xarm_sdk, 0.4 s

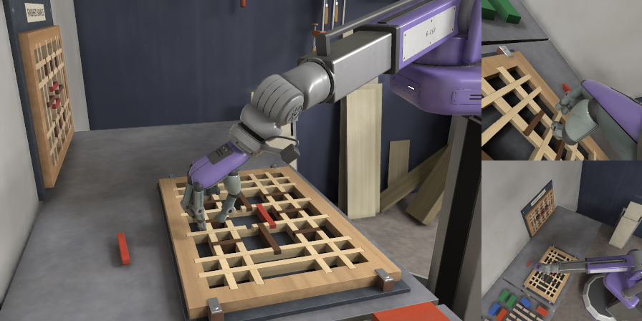R 602 508 865, 8 -14 -99, 90 43 1, 22, tips 15 29 121, 24 66 123, 6 66 123, -9 31 78, -18 32 69. Base. Camera 519 1143 1202, 5 -94 -34, -100 -5 0
arm.set_servo_cartesian([601.6, 508.2, 864.7, 179.3, 9.0, 115.2])
arm.set_gripper_position(202)
arm.move_thumb(14.5, 28.9, 121.5)
arm.move_index(23.5, 66.1, 122.9)
arm.move_middle(6.2, 66.0, 122.7)
arm.move_ring(-8.6, 31.5, 77.7)
arm.move_little(-18.3, 32.3, 69.5)
base.move(0.0, 0.0, 0.0)

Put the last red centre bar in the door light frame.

arm.set_servo_cartesian([703.4, 521.1, 860.9, 179.4, 3.2, 116.4])
arm.set_gripper_position(201)
arm.move_thumb(14.7, 28.6, 121.5)
arm.move_index(24.2, 65.9, 122.9)
arm.move_middle(5.7, 66.4, 122.7)
arm.move_ring(-8.5, 31.4, 77.8)
arm.move_little(-18.0, 32.7, 70.2)
base.move(-0.1, 0.2, 0.0)
